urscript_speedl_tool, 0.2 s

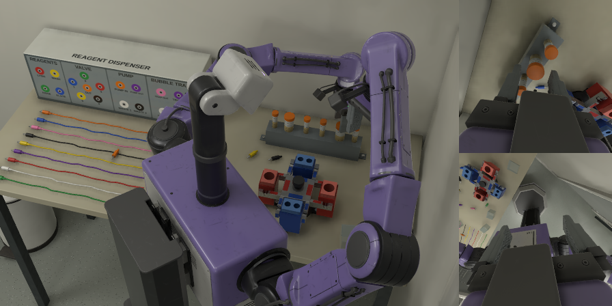R 255 854 837, 0 100 0, 50 0 -86, 94. L 310 1281 1341, 0 100 1, 11 1 -99, 50. Base. Camera 1414, -2 72 69, 100 2 0

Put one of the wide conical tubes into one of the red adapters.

speedl(in_tool([0.000, 0.000, 0.000, 0.00, 0.00, 0.00]), a=5) # right
rq_move(0) # right
speedl(in_tool([-0.002, -0.002, 0.035, 0.00, 0.00, 0.00]), a=5) # left
rq_move(119) # left
set_base([0.000, 0.000, 0.00])
